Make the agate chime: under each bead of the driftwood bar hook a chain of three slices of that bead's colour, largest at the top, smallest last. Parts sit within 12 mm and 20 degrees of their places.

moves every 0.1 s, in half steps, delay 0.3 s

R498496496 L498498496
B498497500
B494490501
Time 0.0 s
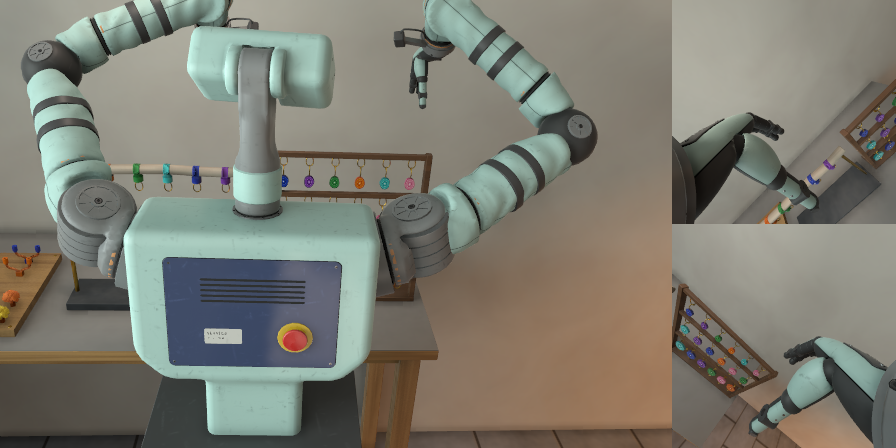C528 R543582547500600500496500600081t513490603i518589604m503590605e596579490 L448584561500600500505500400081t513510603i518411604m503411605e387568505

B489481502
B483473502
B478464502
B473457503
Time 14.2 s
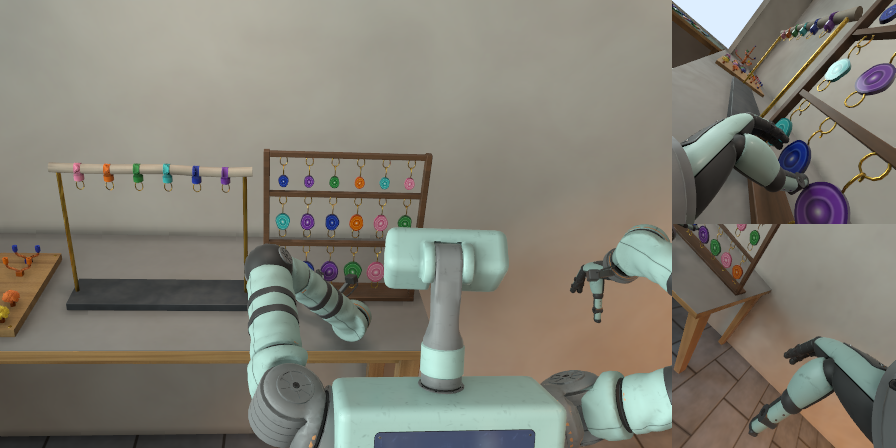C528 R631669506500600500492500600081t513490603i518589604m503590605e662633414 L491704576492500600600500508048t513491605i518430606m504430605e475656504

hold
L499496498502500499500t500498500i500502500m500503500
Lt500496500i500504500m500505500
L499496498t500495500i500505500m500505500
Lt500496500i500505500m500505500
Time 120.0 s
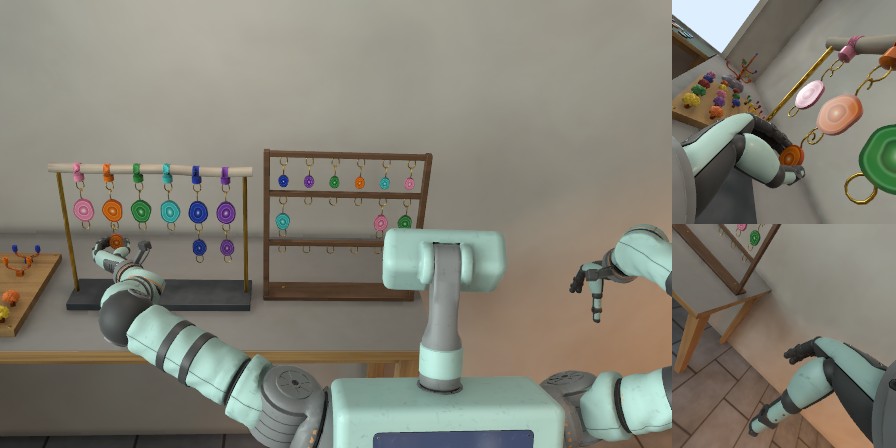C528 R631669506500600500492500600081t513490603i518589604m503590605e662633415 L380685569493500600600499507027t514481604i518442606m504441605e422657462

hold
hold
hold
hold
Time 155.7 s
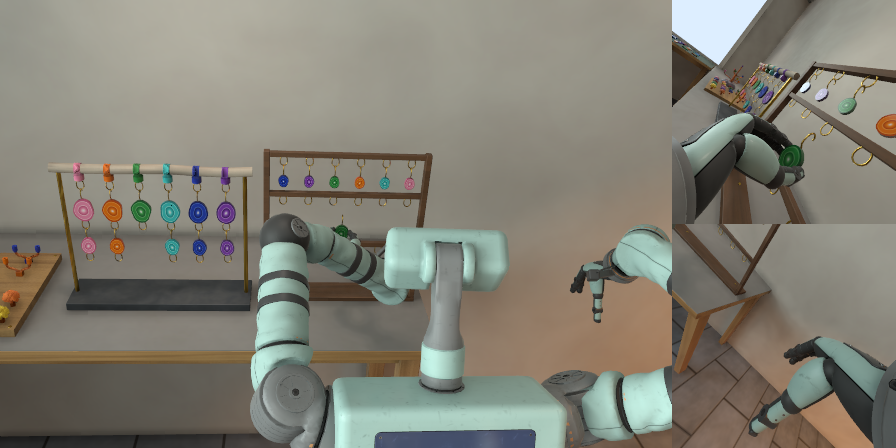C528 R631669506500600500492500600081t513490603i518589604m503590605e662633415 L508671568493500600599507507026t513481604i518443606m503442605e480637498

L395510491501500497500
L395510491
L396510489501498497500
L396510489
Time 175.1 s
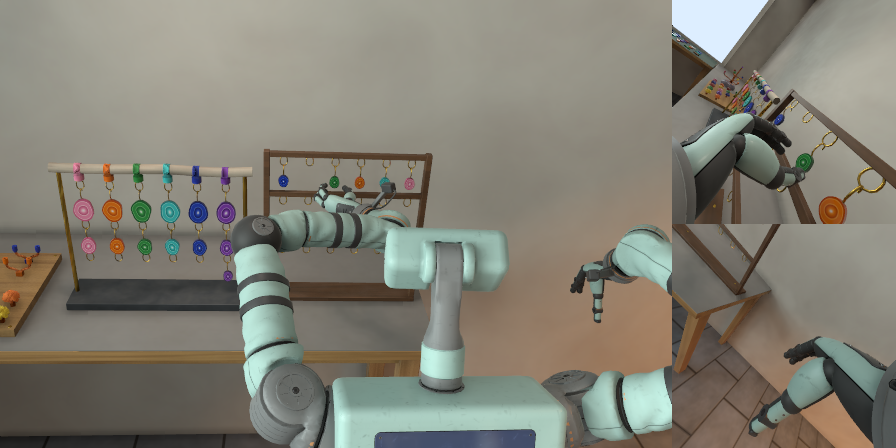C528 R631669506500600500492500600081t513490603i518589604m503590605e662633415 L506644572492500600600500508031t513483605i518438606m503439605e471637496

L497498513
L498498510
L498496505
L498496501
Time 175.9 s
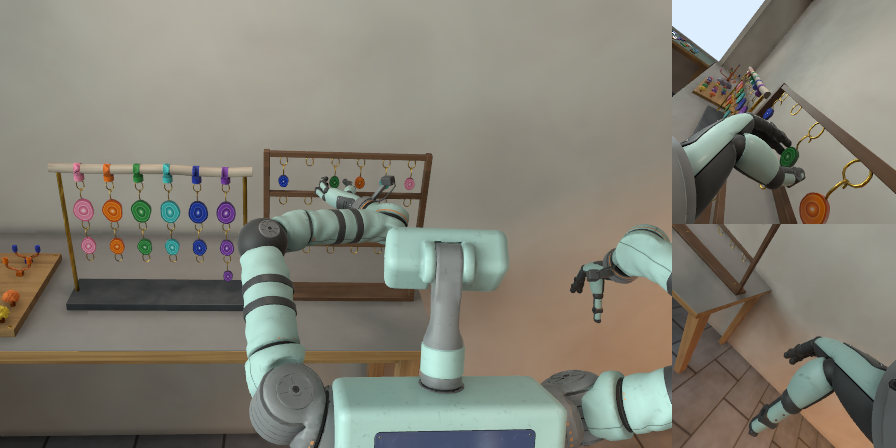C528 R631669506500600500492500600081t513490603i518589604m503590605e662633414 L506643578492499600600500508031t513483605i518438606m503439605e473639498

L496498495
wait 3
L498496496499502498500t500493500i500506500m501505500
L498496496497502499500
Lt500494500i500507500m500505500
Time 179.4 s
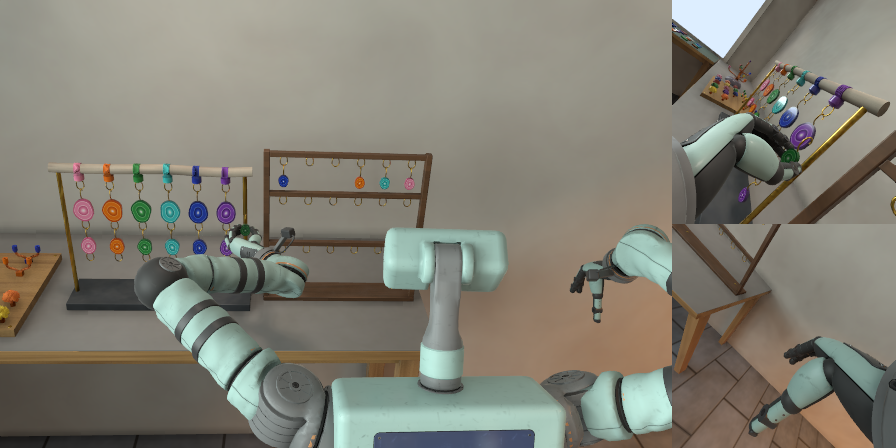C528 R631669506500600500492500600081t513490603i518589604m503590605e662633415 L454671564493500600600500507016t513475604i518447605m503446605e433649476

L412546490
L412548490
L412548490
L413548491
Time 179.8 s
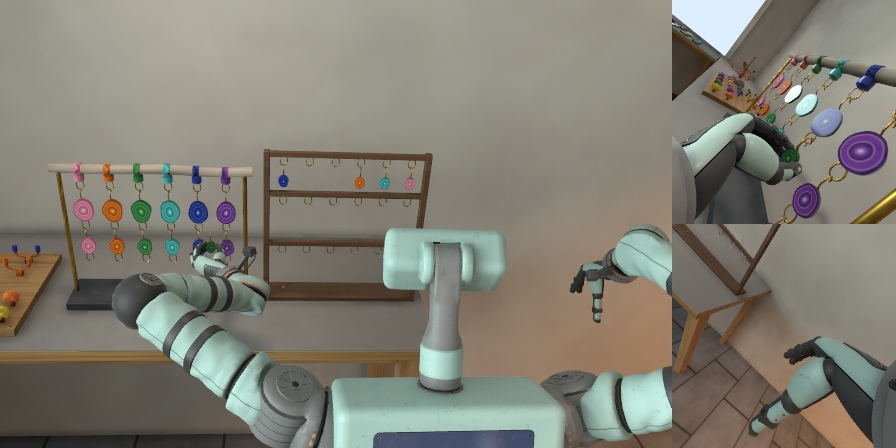C528 R631669506500600500492500600081t513490603i518589604m503590605e662633415 L434683562493500600600500507016t513475604i518447605m503446605e426653467

L413548491
L420542495
L428538500
L443530506
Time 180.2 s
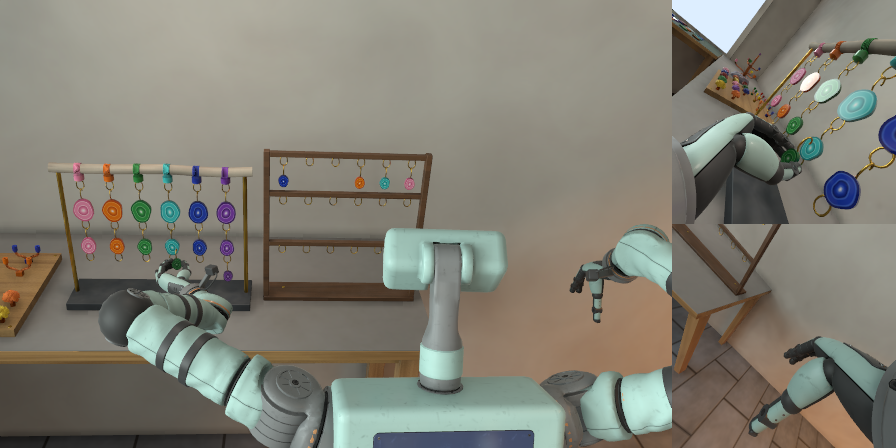C528 R631669506500600500492500600081t513490603i518589604m503590605e662633415 L415694561493500600600500507016t513475604i518447605m503446605e422657461

L456522510e508512525
L474512515
L487502515
L495498509
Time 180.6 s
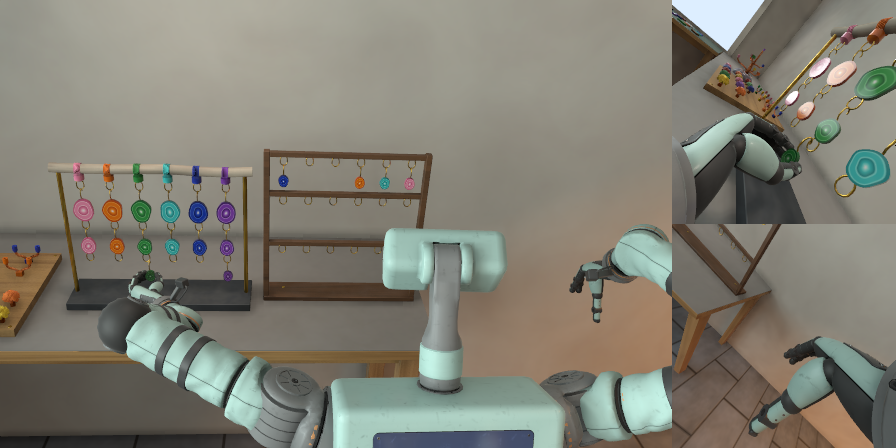C528 R631669506500600500492500600081t513490603i518589604m503590605e662633415 L400703562493500600600500507016t513475604i518447605m503446605e421661462

hold
hold
hold
hold
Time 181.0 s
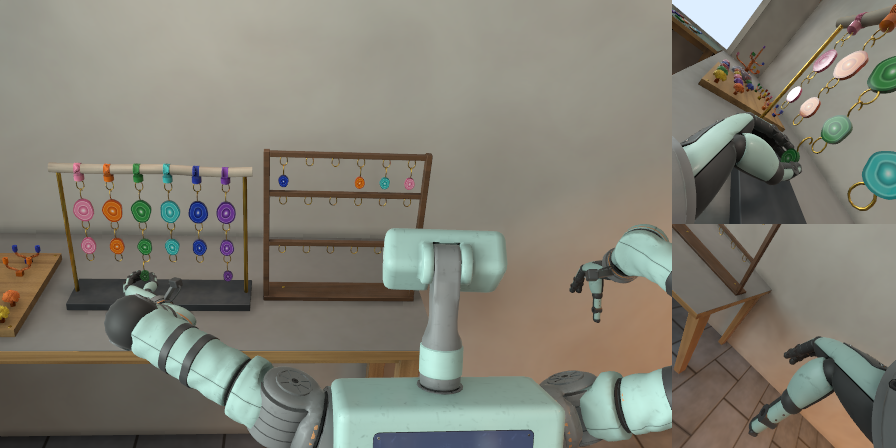C528 R631669506500600500492500600081t513490603i518589604m503590605e662633415 L396704565493500600600500507016t513475604i518447605m503446605e422662465

L504496498
L504496500
hold
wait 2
L498496505
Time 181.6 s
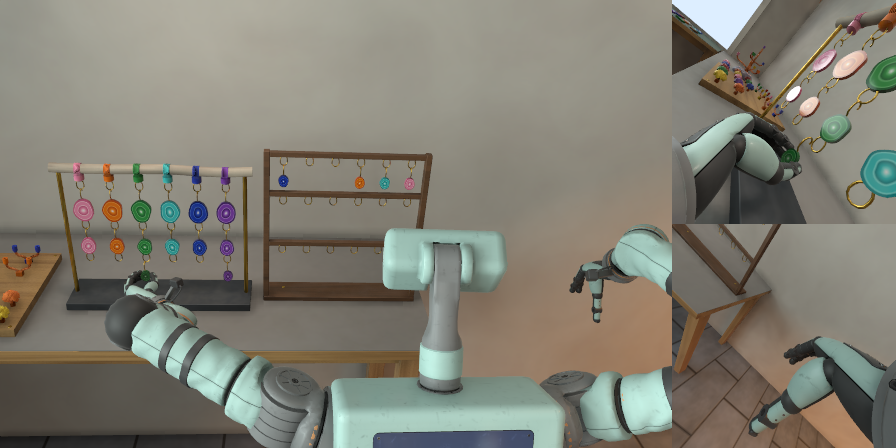C528 R631669506500600500492500600081t513490603i518589604m503590605e662633415 L397704565493501600600500507016t513475604i518447605m503446605e422662466

L497496513
L499496516
L499496516
L499498512
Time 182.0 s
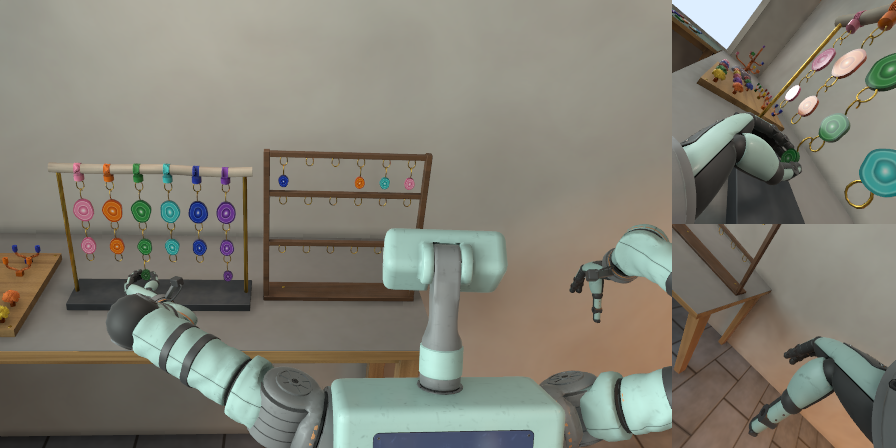C528 R631669506500600500492500600081t513490603i518589604m503590605e662633415 L397704566493500600600500507016t513475604i518447605m503446605e423662466

L499502507
L502506504
L502510499
L499508498
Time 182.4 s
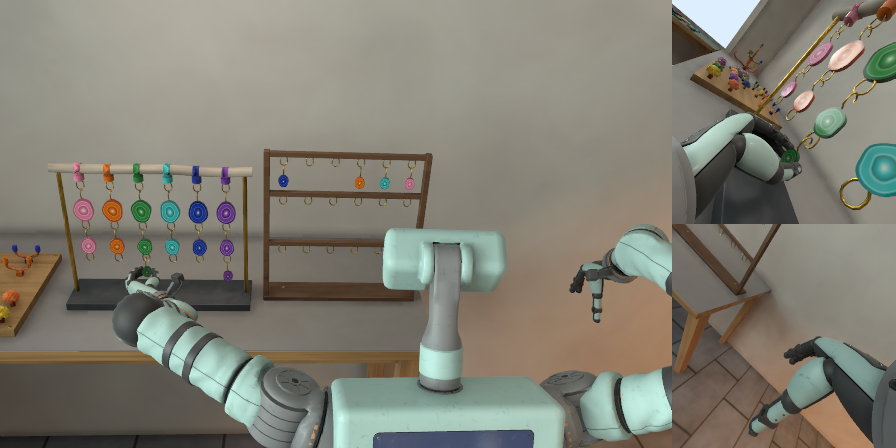C528 R631669506500600500492500600081t513490603i518589604m503590605e662633415 L396705570493500600600500507016t513475604i518447605m503446605e424663469

L499502498
L501500497
hold
hold
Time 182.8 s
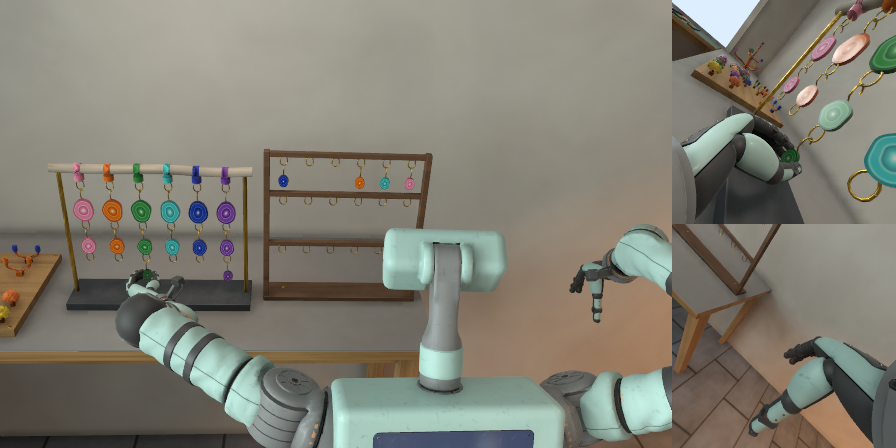C528 R631669506500600500492500600081t513490603i518589604m503590605e662633415 L396707570493500600600500507016t513475604i518447605m503446605e425665471

Lt501490497i499507498m501504499
Lt500496499i500503499m500501499
Lt500501500i500499500m500499500
Lt500501500m500499500
Lt500501500i500498500m500498500
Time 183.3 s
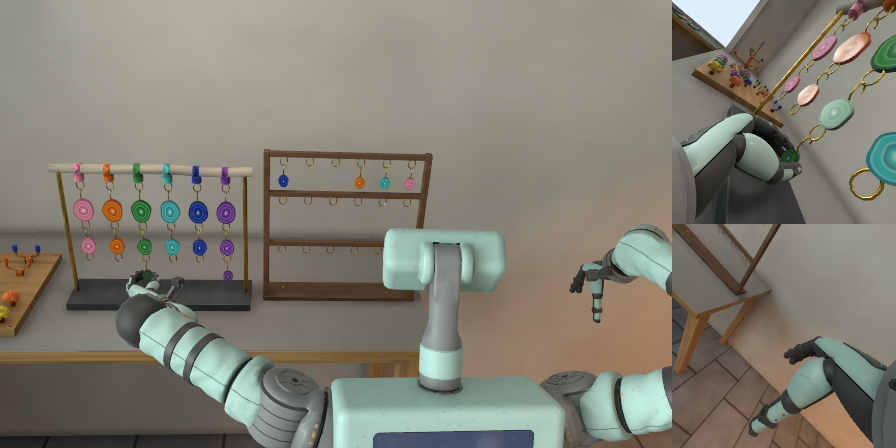C528 R631669506500600500492500600081t513490603i518589604m503590605e662633415 L396707570493501600600500507016t513475604i518447605m503446605e425665471

Lt500502500i500498500m500497500
Lt500505500i500493500m500494500
Lm500496500
hold
hold
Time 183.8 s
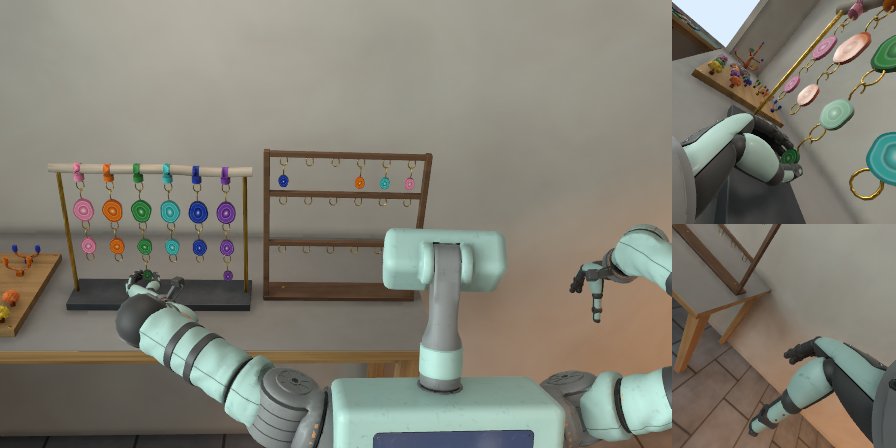C528 R631669506500600500492500600081t513490603i518589604m503590605e662633415 L396707570493501600600500507021t512478605i518445606m503443605e425665471

hold
L502496495i499500500
L501496493
L502496490
L502496486
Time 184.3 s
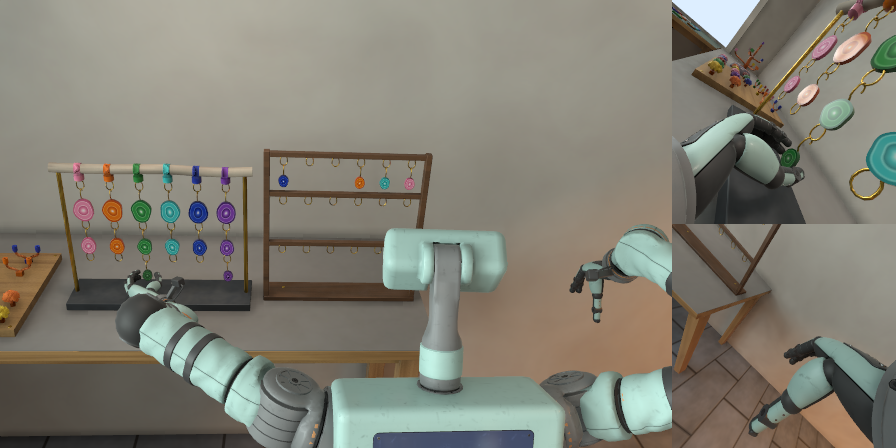C528 R631669506500600500492500600081t513490603i518589604m503590605e662633415 L396707570493501600600500507031t512482605i518438606m503439605e425665471

L502496481
L505494478
L508492471
L518488469
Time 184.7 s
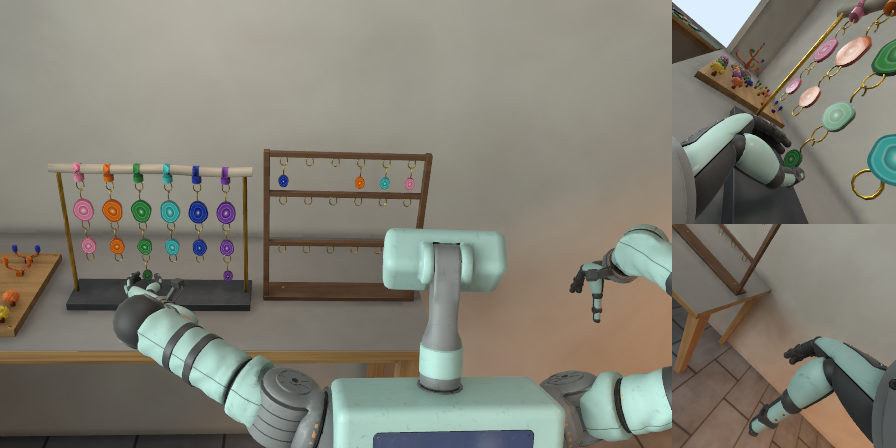C528 R631669506500600500492500600081t513490603i518589604m503590605e662633415 L396707568493501600600500507031t512482605i517439606m503439605e424665469

L534480474
L551472482
L569462491503500501500e502482499
L584452499e508482512
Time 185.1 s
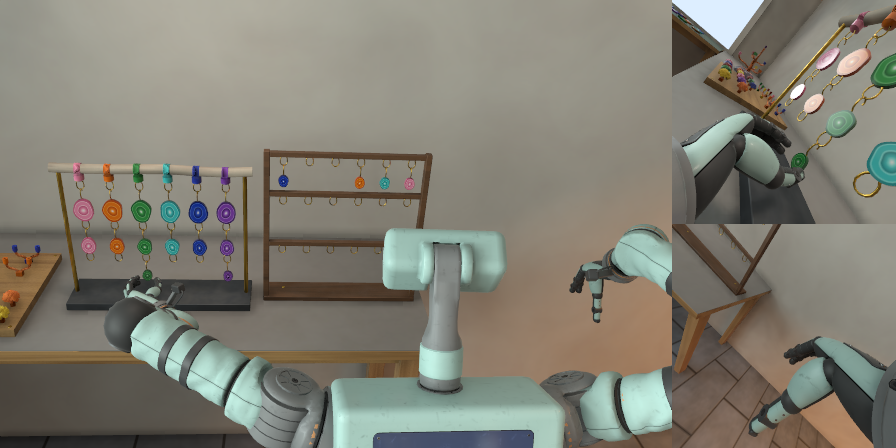C528 R631669506500600500492500600081t513490603i518589604m503590605e662633415 L399706563493501600600500507031t512482605i517439606m503439605e422663464

L593448503e512484514
L594450505e511488523
Re503500505 L592450506e519486529
L592450506
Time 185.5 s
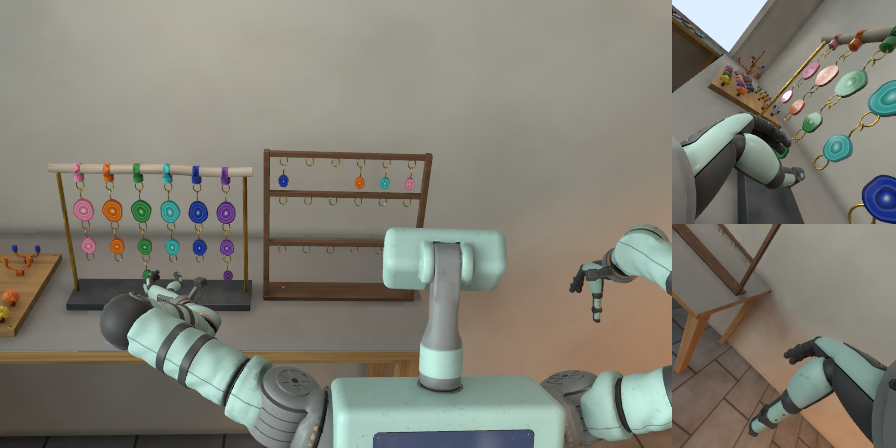C528 R631669506500600500492500600081t513490603i518589604m503590605e662632415 L413699560492500600600500508031t512482605i517439606m503439605e422659463

L593450508
L590450507
L591450504
L591450504e539482548
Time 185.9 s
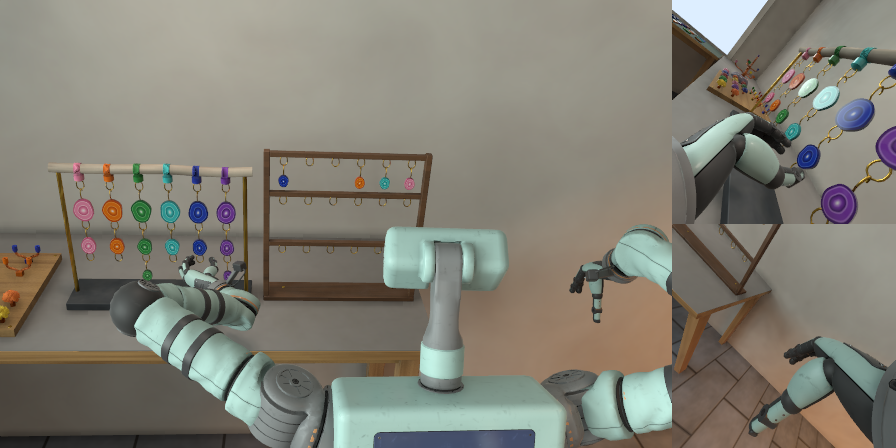C528 R631669506500600500492500600081t513490603i518589604m503590605e662632415 L434688562492500600600500508031t512482605i517439606m503439605e425656468

L591450504
L592450506
L590450507
L589450505
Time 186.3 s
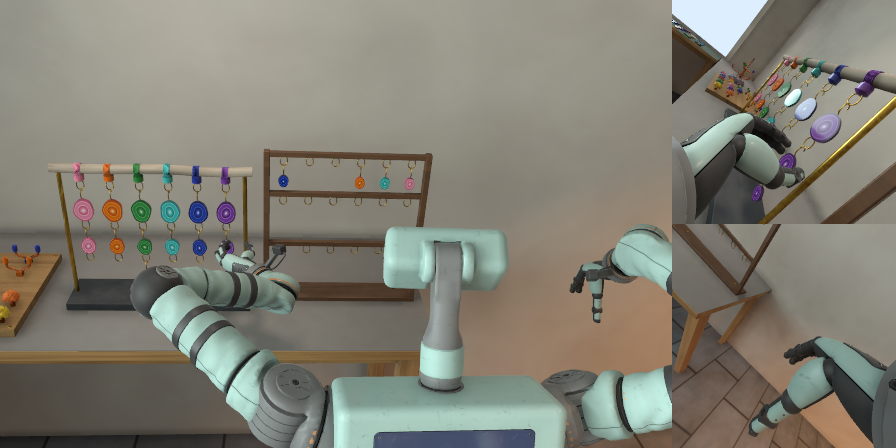C528 R631669506500600500492500600081t513490603i518589604m503590605e662632415 L454678563492500600600500508031t512482605i517439606m503439605e432653477

L591450504e561478543
L591448504
L591450504
L590450502
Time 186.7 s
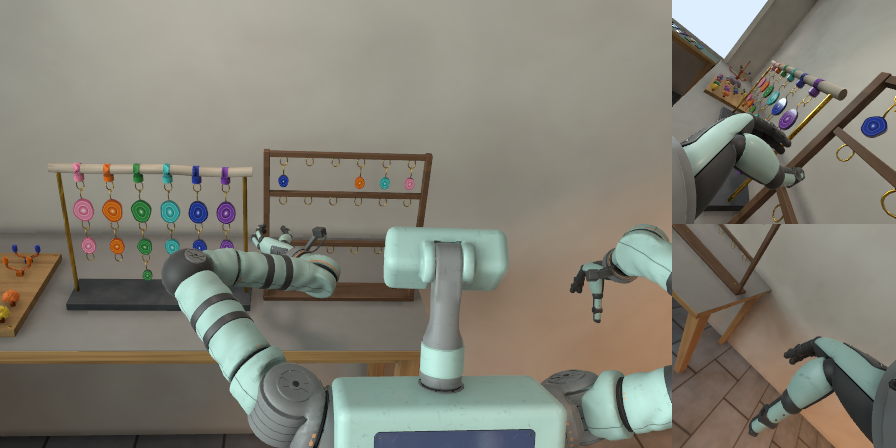C528 R631669506500600500492500600081t513490603i518589604m503590605e662632415 L475667565492500600600500508031t512482605i517439606m503439605e443650487

L590450502e579474526
L589450503e589456514
L581454507e585464509
L572458511
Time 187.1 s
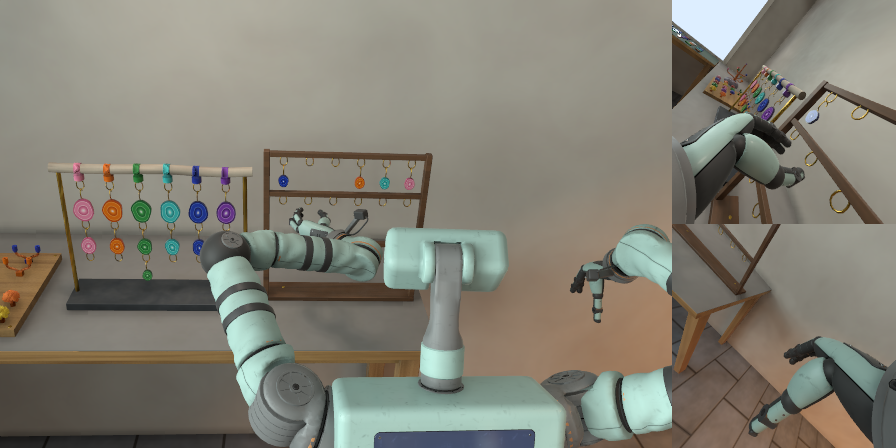C528 R631669506500600500492500600081t513490603i518589604m503590605e662633415 L496657567492500600600500508031t512482605i517439606m503439605e459644495

L556468515
L539474516
L522484518
L509490518
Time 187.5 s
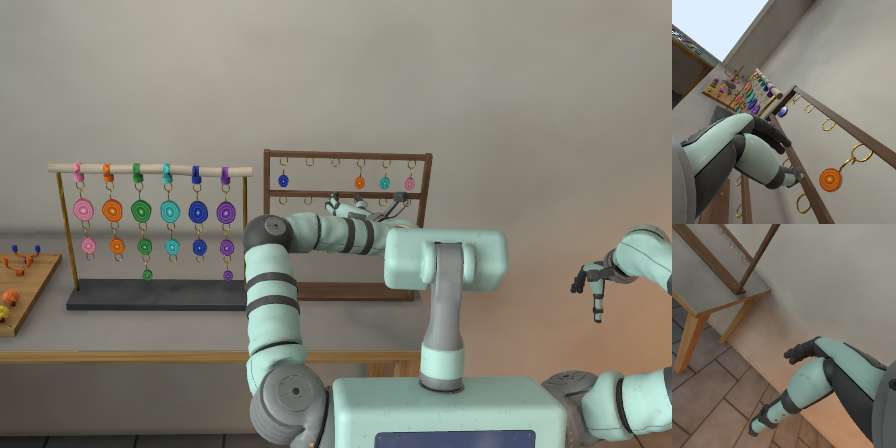C528 R631669506500600500492500600081t513490603i518589604m503590605e662633415 L514647569492500600600500508031t512482605i517439606m503439605e477637497

L502494517
L497496517
L496498515
L497498513
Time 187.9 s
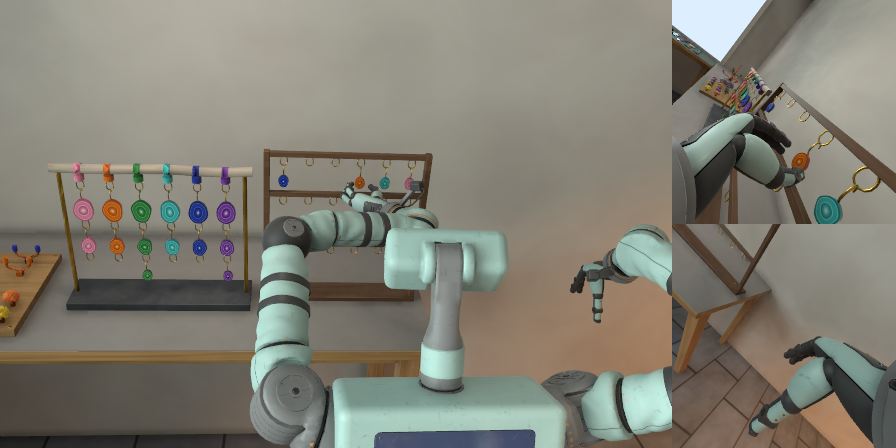C528 R631669506500600500492500600081t513490603i518589604m503590605e662633415 L521643574492500600600500508031t512482605i517439606m503439605e484639499

L498496510
L496496506
hold
hold
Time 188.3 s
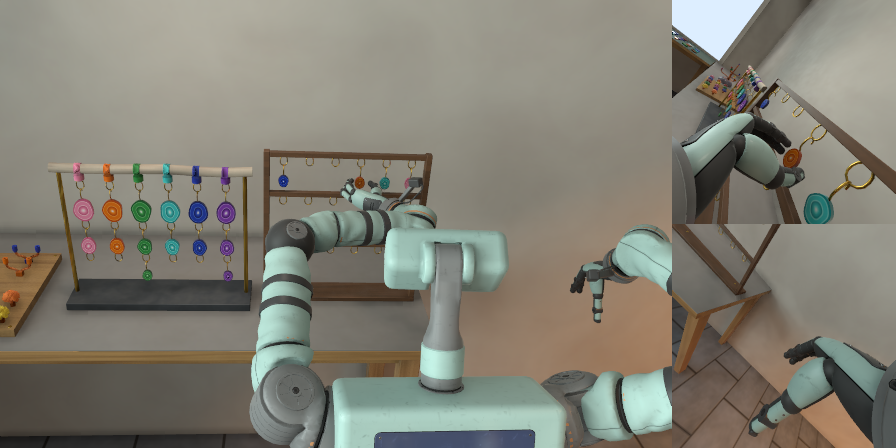C528 R631669506500600500492500600081t513490603i518589604m503590605e662633415 L521643578492500600600500508031t512482605i517439606m503439605e485641500

hold
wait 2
L496498495
hold
L496498495
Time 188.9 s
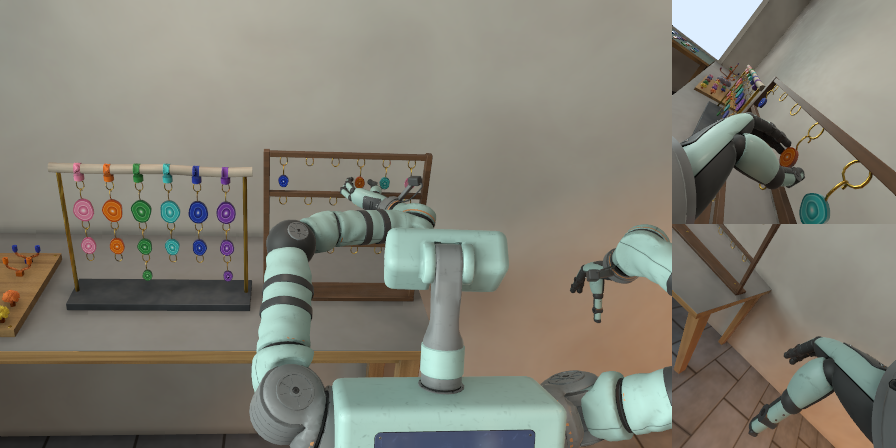C528 R631669506500600500492500600081t513490603i518589604m503590605e662633415 L521643579493499600600500507031t512482605i517439606m503439605e486641500

hold
hold
Lt500497500i500503500m500502500
Lt500495500i500506500m500505500
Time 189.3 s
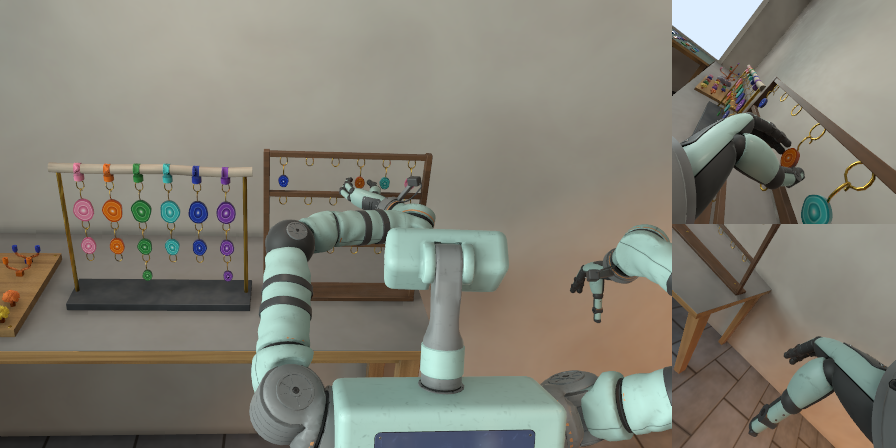C528 R631669506500600500492500600081t513490603i518589604m503590605e662633415 L520643579493499600600500507031t512482605i517439606m503439605e485641500

L498496496499500498500t500495500i500506500
Lt500495500i500507500m500505500
Lt500496500i500506500m500505500
L496496497t500501500i500503500m500505500
L496490497t500498500i500503499m500501500
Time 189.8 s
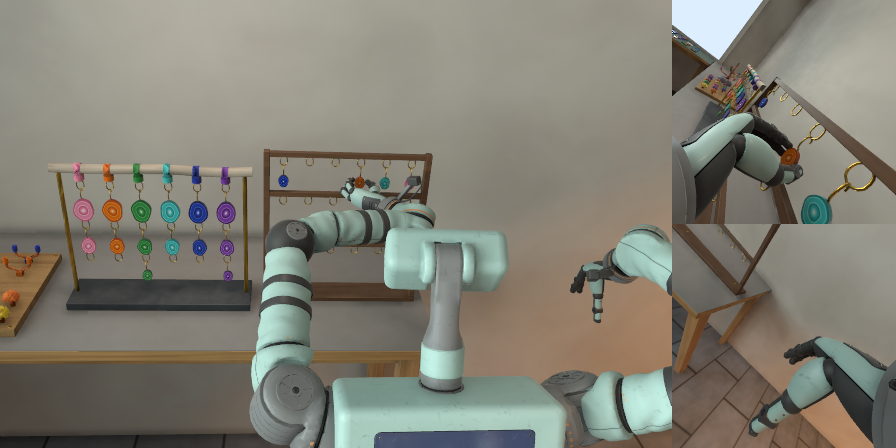C528 R631669506500600500492500600081t513490603i518589604m503590605e662633415 L520643579493500600600500507022t513478605i517444606m503443605e485641500

L498484496t501492498i500506498
L499484494t501486496i500508497m500501498
L499486489t501484495i500509497m500504498
L497488486
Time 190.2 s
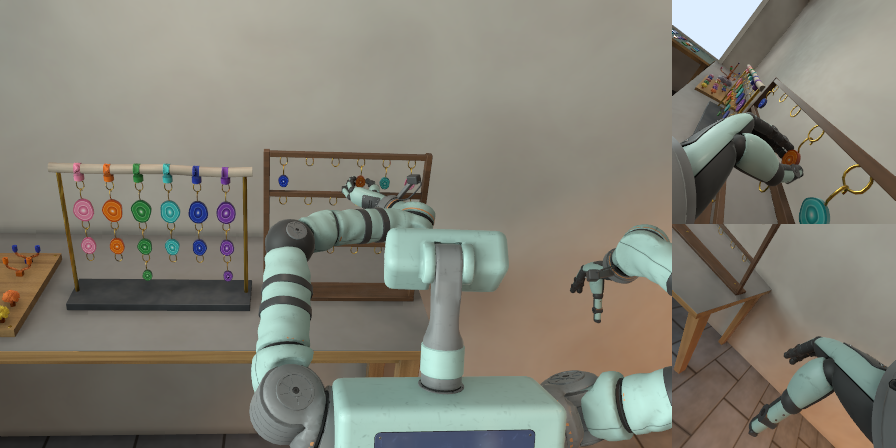C528 R631669506500600500492500600081t513490603i518589604m503590605e662633415 L520642579493500600600499507019t512479605i517447606m503446606e485641500

L498492483i499510497m500505498
L500496478t502487496
L498498474
L493500472
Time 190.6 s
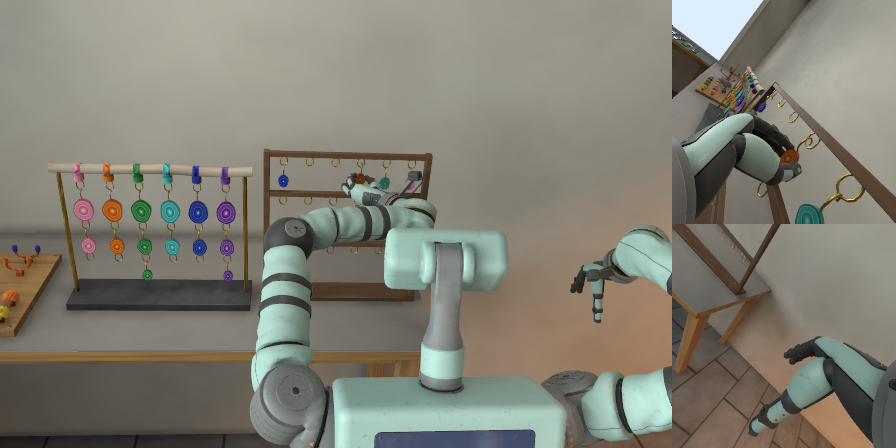C528 R631669506500600500492500600081t513490603i518589604m503590605e662633415 L520640577493500600600500507016t512476604i518448605m503446605e485639499

L484504472
L468512471
L447520475
L426530481
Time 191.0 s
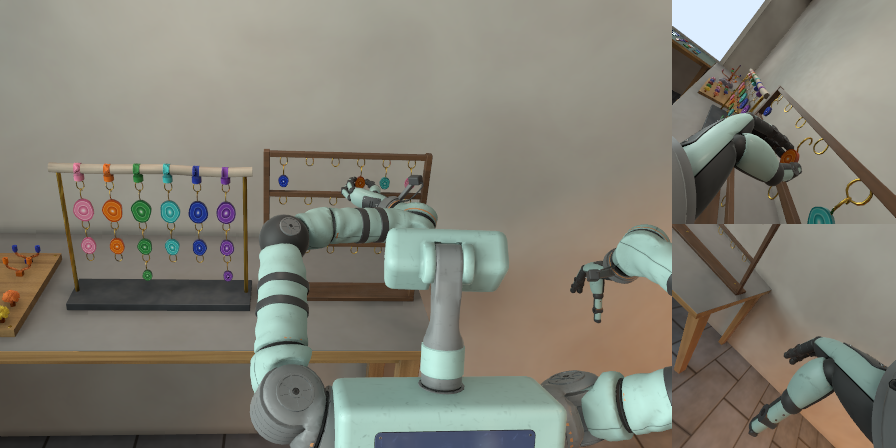C528 R631669506500600500492500600081t513490603i518589604m503590605e662633415 L520641572493500600600500507016t513476604i518448606m503446605e483638498

L411538486
L403542488
L403542490
L404540491
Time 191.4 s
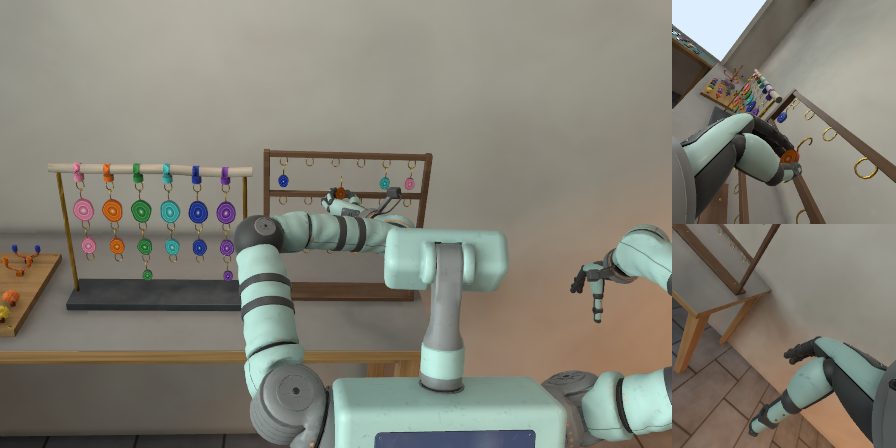C528 R631669506500600500492500600081t513490603i518589604m503590605e662633415 L507647568493500600600500507016t513476604i518448606m503446605e471637496

L403540490
L403540490
L404540491
L404540491
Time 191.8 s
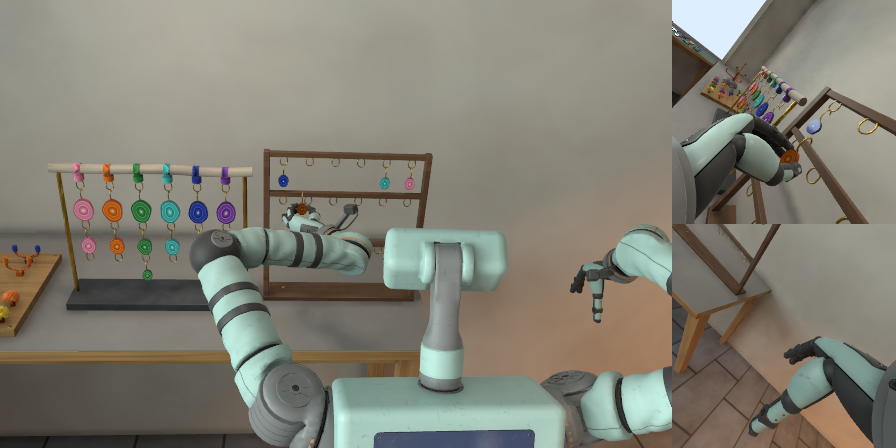C528 R631669506500600500492500600081t513490603i518589604m503590605e662633415 L485656566493500600600500507016t513476604i518448606m503446605e453643491

L403540490
L404540491e456514455
L404540491e464512458
L406540490
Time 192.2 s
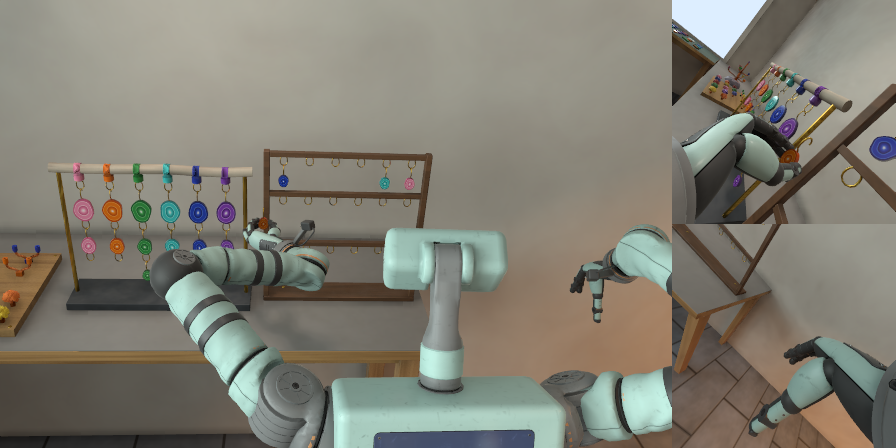C528 R631669506500600500492500600081t513490603i518589604m503590605e662633415 L464666564493500600600500507016t513476604i518448606m503446605e438648481

L405542489
L405540489
L404540491
L406540490
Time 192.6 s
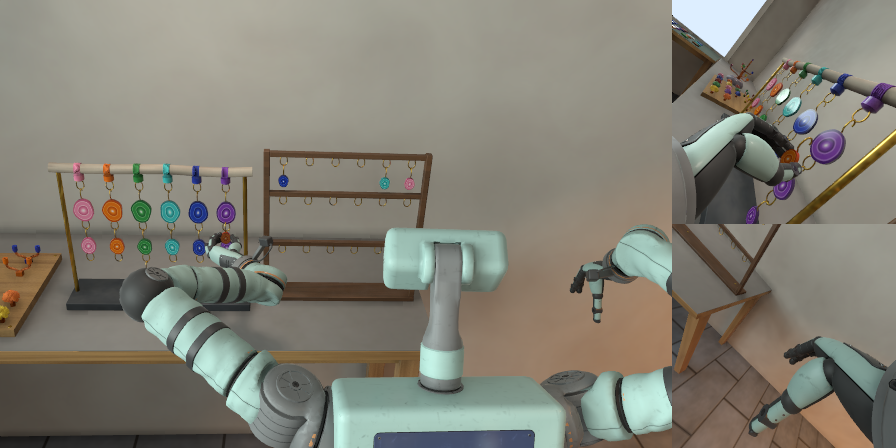C528 R631669506500600500492500600081t513490603i518589604m503590605e662633415 L443676563493500600600500507016t513476604i518448606m503446605e428652470

L405540489
L406540490
L406540490e494512492
L405538489e496510497
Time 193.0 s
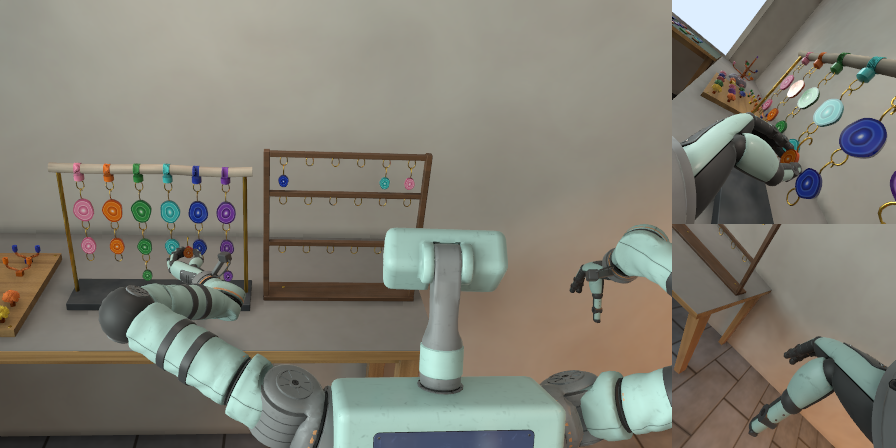C528 R631669506500600500492500600081t513490603i518589604m503590605e662633415 L421686561493500600600500507016t513476604i518448606m503446605e422655461

L406538490
L413536496
L422532500
L438524506
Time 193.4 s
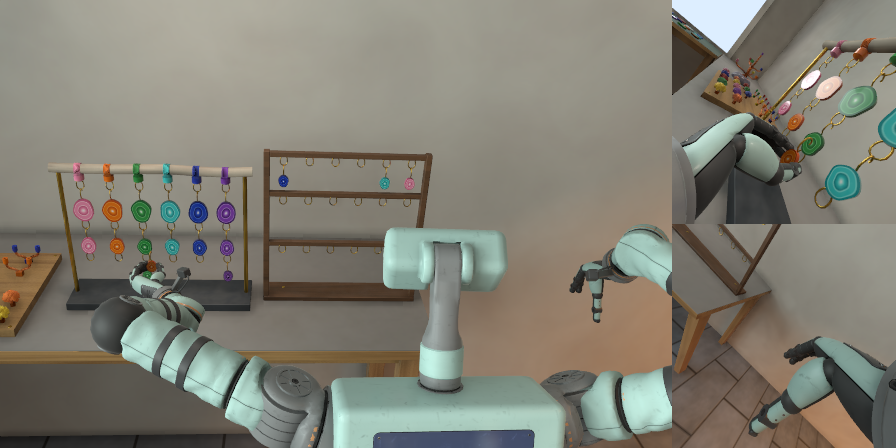C528 R631669506500600500492500600081t513490603i518589604m503590605e662633415 L400695560493500600600500507016t513476604i518448606m503446605e420658457

L456516510
L471508514
L487502515
L496498511
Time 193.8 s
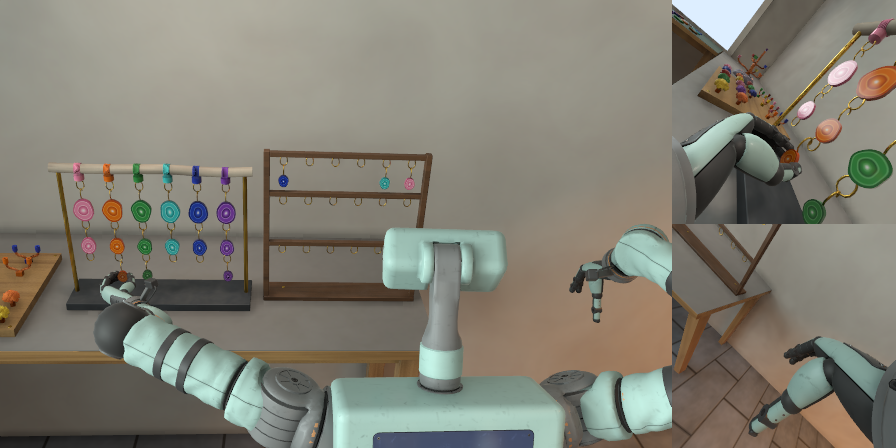C528 R631669506500600500492500600081t513490603i518589604m503590605e662633415 L384703561493500600600500507016t513476604i518448606m503446605e420662460

hold
hold
hold
hold
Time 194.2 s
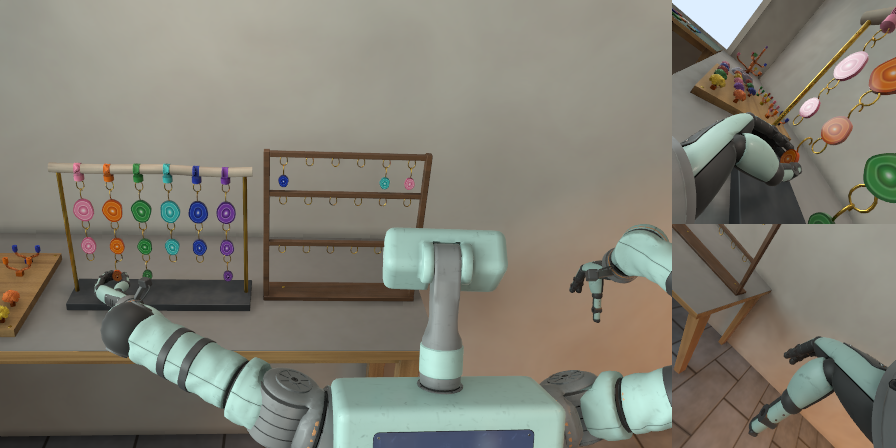C528 R631669506500600500492500600081t513490603i518589604m503590605e662633415 L380704564493500600600500507016t513476604i518448606m503446605e421665464

hold
L504496500
hold
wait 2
L498494505501500502500
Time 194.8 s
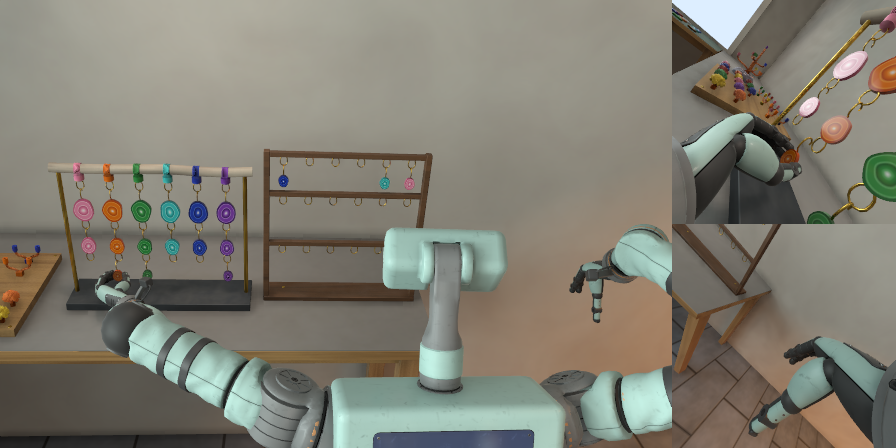C528 R631669506500600500492500600081t513490603i518589604m503590605e662633415 L381704564493500600600499507016t513476604i518448606m503446605e421665464

L498494514
L500496518
L499496516
L499498512
L501500506
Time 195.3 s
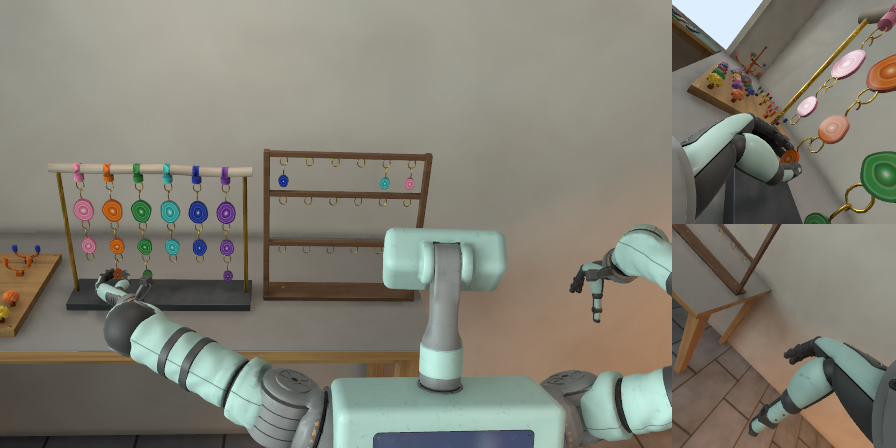C528 R631669506500600500492500600081t513490603i518589604m503590605e662633415 L380704566493500600600500507016t513476604i518448606m503446605e422666466

L502504504
L501510502
L502508499
L501504497
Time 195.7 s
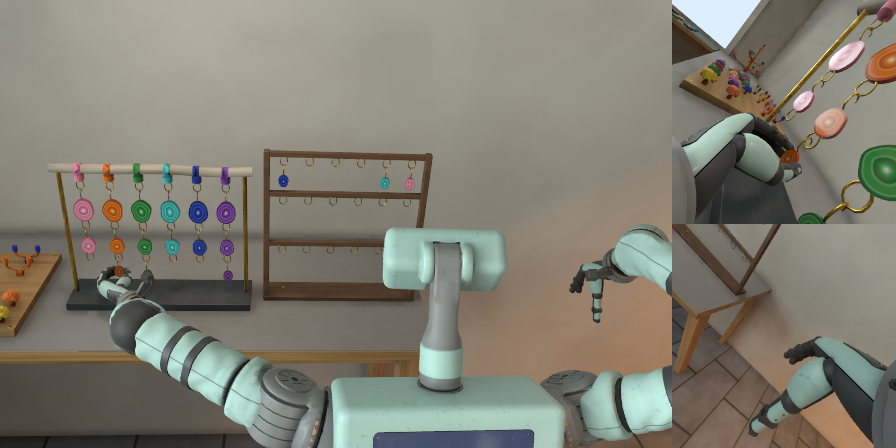C528 R631669506500600500492500600081t513490603i518589604m503590605e662633415 L380705569493500600600500507016t513476604i518448606m503446605e423667468

hold
hold
hold
Lt500493498i500505498m501502499
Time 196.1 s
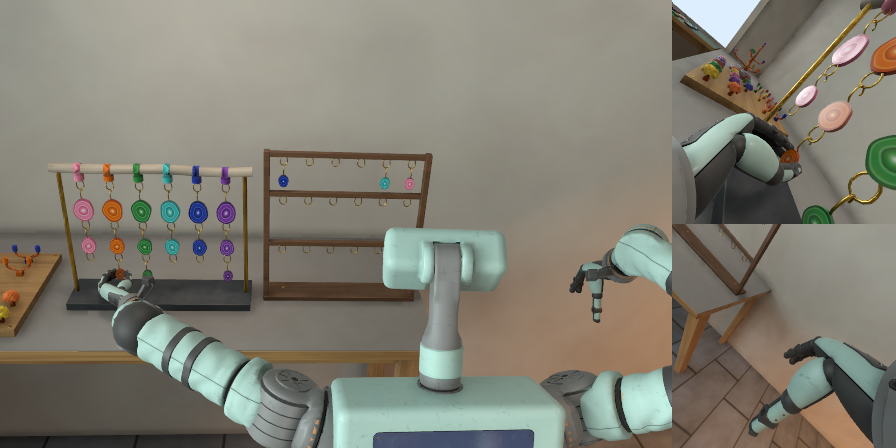C528 R631669506500600500492500600081t513490603i518589604m503590605e662633415 L380707569493500600600500507016t513476604i518448606m503446605e424669470

L501496497t500499500i500501500m500501500
Lt500501500i500499500m500499500
Lt500501500i500498500m500498500
Lt500502500i500498500m500497500
Lt500502500i500497500m500497500
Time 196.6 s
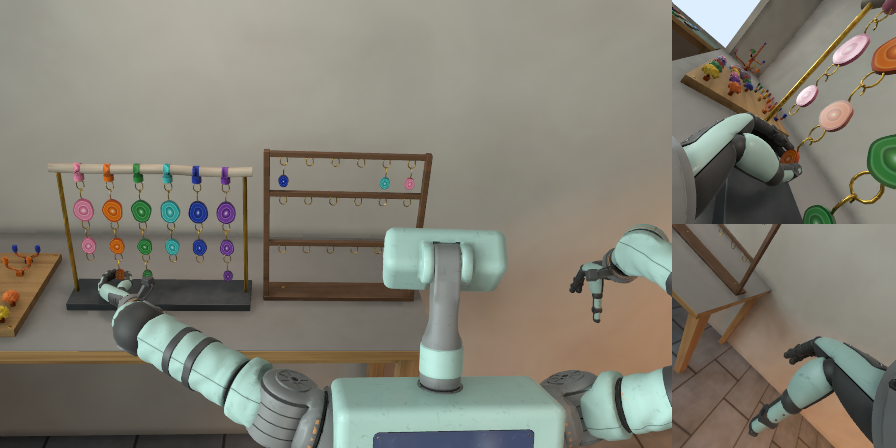C528 R631669506500600500492500600081t513490603i518589604m503590605e662633415 L380707569493500600600500507018t512477604i518447606m503446605e424669470

Lt500505500i500493500m500495500
Lt501503500
hold
hold
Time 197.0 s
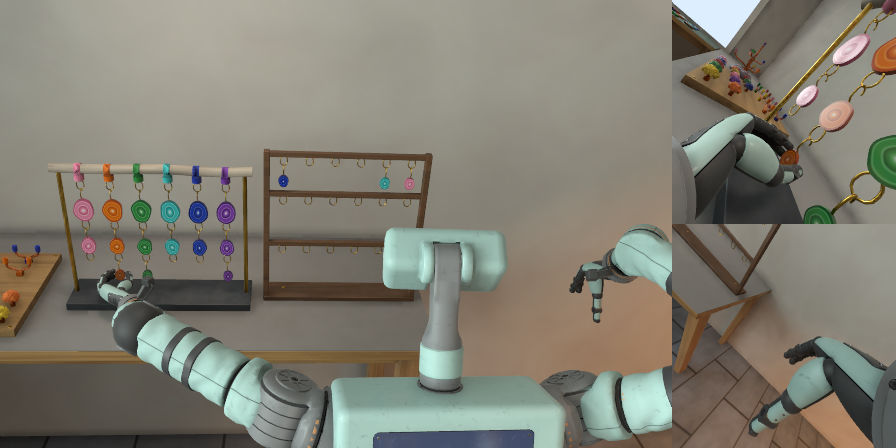C528 R631669506500600500492500600081t513490603i518589604m503590605e662633415 L380707569493500600600500507023t512479604i518445606m503443605e424669469

L503496496t500501500
L502496495
L500496491
L501496488
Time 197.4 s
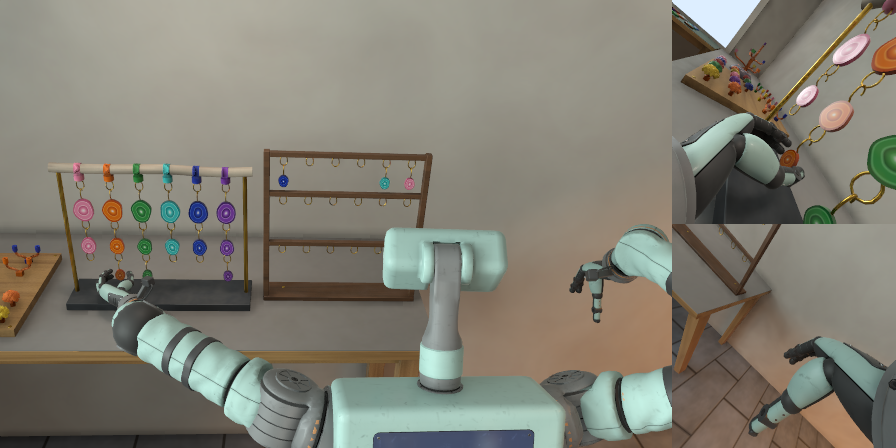C528 R631669506500600500492500600081t513490603i518589604m503590605e662633415 L380707569493500600600500507031t513482604i518439606m503439605e424669469

L503496483
L504496480
L507494474e496488491
L513492467
